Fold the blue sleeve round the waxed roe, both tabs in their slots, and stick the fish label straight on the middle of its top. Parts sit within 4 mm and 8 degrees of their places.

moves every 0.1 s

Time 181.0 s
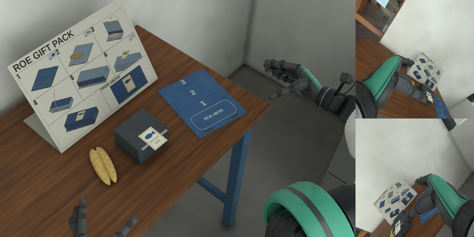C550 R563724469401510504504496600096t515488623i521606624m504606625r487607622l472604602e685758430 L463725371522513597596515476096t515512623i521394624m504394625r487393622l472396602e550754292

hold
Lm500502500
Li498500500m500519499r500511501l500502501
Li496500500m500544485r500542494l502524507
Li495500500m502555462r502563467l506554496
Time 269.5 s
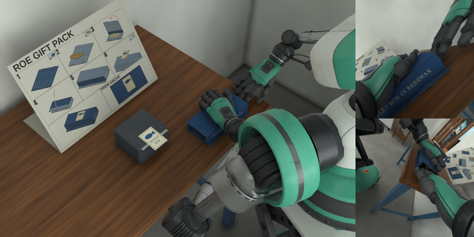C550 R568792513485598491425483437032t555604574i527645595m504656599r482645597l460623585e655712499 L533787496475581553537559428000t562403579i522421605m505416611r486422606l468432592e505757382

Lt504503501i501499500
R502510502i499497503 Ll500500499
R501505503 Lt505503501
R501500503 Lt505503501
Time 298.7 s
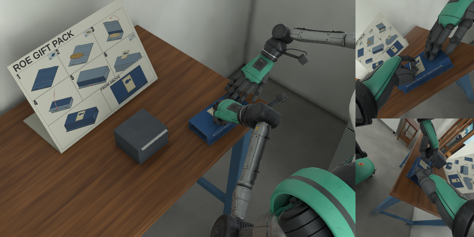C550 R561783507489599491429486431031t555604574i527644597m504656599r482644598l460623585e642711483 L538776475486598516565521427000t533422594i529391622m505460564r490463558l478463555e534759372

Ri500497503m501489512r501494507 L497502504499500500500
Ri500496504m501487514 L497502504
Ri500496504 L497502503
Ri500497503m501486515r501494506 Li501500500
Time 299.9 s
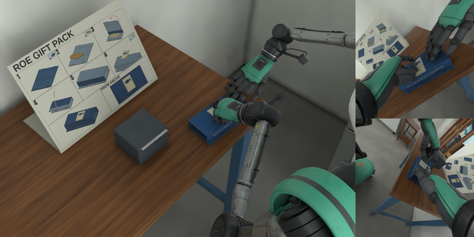C550 R561783507488599491429485431030t555604574i527643597m504655600r483644599l460623585e642711483 L539775475486598515565521427000t533422594i529390621m505460564r490463558l478463555e534758373

Ri499498502m500486513r501497504 L505502495
Rm500487513 L503504497
Rm500486513r501497503 L501506499
Ri499498503m500484515r501496504 L500507500
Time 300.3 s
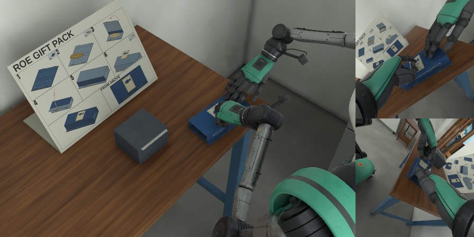C550 R561783507488599491429485431031t555604574i527643597m504655600r482644598l460623585e642711483 L540776473486598516565521427000t533422594i529390621m505460564r490463558l478463555e534759371

Rm500483515 L500507501
Rr501497503 L500506501
Rm501483515
Ri500499501m501483515 L499505502i500503501
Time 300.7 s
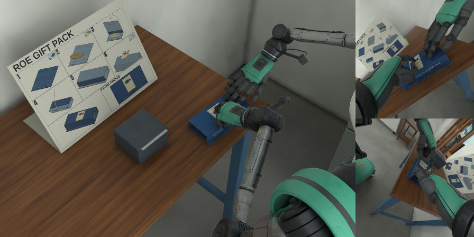C550 R561783507488599491429485431030t555604574i526643597m504654600r482644598l460623585e642711483 L540777473486598517565522427000t533422594i529388620m505460564r490463558l478463555e534759370

Rm501484515r501498502 L498505503i500503502
Rm501485515 Li500503502
L497505503i500504502
Rm501483516r501498502 L497505504i500503501
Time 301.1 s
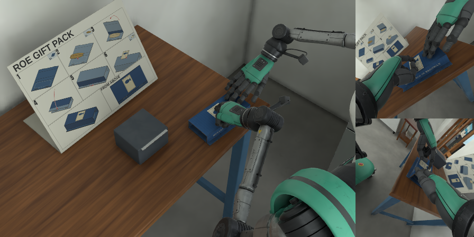C550 R561783507488599491429486431031t555604574i527644597m504655600r482644598l460623585e642711483 L540777474486597517565523428000t533422594i528390622m505460564r490463558l478463555e534759371

Rm501482517 L496505504i501502501
L496506504i501501500
Rm501481518 L497506504
L497506504
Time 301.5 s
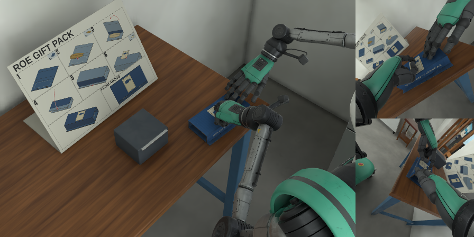C550 R561783507488599491429486431030t555604574i527643597m504655600r482644598l460623585e642711483 L539777475485597517565523428000t533422594i528391622m505460564r490463558l478463555e534759371

Rr502498503
Rm502480518
Rr502499502 Li501500500
hold
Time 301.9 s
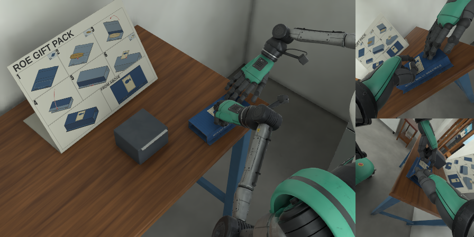C550 R561783507488599491429485432030t555604574i527643597m504655600r483644598l460623585e642711483 L539777475485597517565523428000t533422594i529391621m505460564r490463558l478463555e534759371

Rr501499501 L499503501
Rm501479518r501497503 L499499501
Rm501479519 L499494501
Ri500499501r500499500 L500489500e496497504
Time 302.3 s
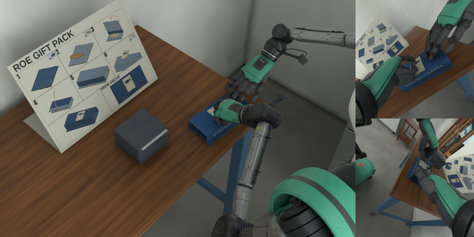C550 R561783507488599491429485431030t555604574i527643597m505654601r483644599l460623585e642711483 L539775475486598516565521427000t533422594i529391621m505460564r490463558l478463555e534759372

Rm501479519 L504484496500500500500i500499500
Rm501478519 L508479490501500501500
L510479488501500502500
L508484490501500501500
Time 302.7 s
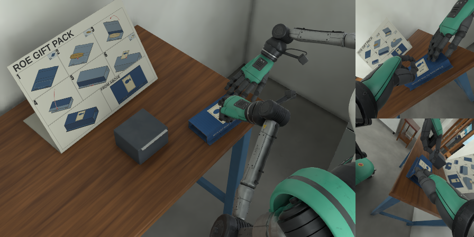C550 R561783507488599491429485431030t555604574i527643597m505654601r483644598l460623585e642711483 L542767471484597518565524428000t533422594i529390621m505460564r490463558l478463555e533759372

Rr500500501 L504491494
Rm501477519 L501496498500500500500
Ri499499500
hold
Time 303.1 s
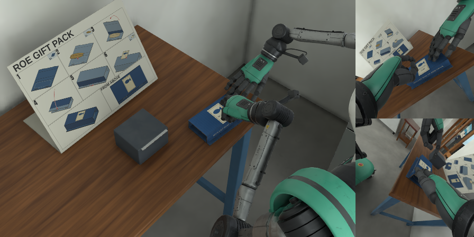C550 R561783507488599491429485431030t555604574i527643597m505654601r483644598l460623585e642711483 L543765469484597518565524428000t533422594i529390621m505460564r490463558l478463555e533759372

Rm500477520
Ri499498502
Ri500499501
Rr499500500 L500501502
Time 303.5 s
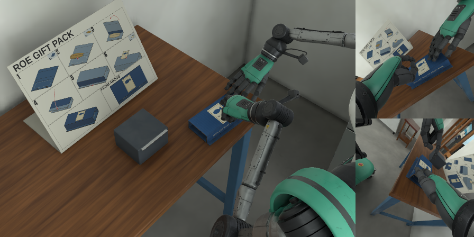C550 R561783507488599491429485431030t555604574i526642597m504654601r483644598l460623585e642711483 L543765469484597518565524428000t533422594i529390621m505460564r490463558l478463555e534759372

Ri500499501m500476520
L500501502
Ri500500501
hold
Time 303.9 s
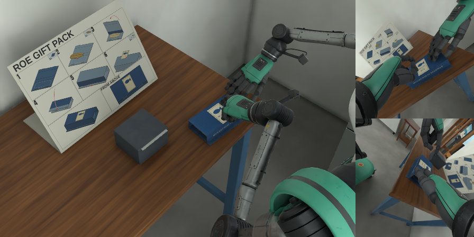C550 R561783507488599491429485431030t555604574i526643597m504654601r482645598l460623585e642711483 L543765470484597518565524428000t533422594i529390621m505460564r490463558l478463555e534759372

Ri500499502m501476520 Lt500500501
Ri500500501m501475520 Lt500506508i499501500m500501504
Lt496530526i497502502m500501522r500500501
Ri501500500 Lt491558531i495504503m500474552r500500502l501499501
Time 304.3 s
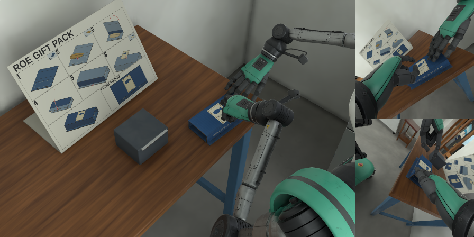C550 R561783507488599491429485431030t555604574i526643597m504654601r482645598l460623585e642711483 L543765470484597518565524428000t531439612i527391622m505463579r490463559l478463555e534759372

Ri500498502m501475520 Lt486569522i495505503m500441555r500499505
Rr500500499 Lt486557506i497503501m501442535r500497507l501499504
Ri500500499 Lt490538496m501462509
Ri500501498 Lm501481500
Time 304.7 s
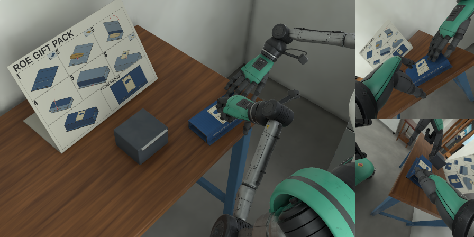C550 R561783507488599491429485431030t555604574i527643597m505653602r482644597l460623585e642711483 L543765470484597518565524428092t516507625i523398625m506402626r490460566l479462559e534759372

Rm500475520 Ll500499501
Ri500501500
Rm500475521
Ri500499501
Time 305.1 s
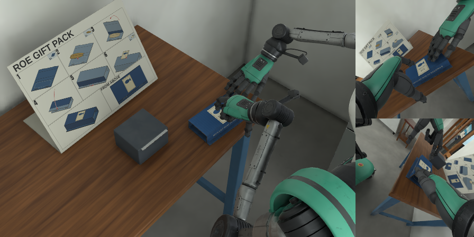C550 R561783507488599491429485431030t555604574i527644596m504654601r482645597l460623585e642711483 L543765470484597518565524428096t515512623i523398626m506394626r490460566l479461559e534759372

hold
hold
hold
hold
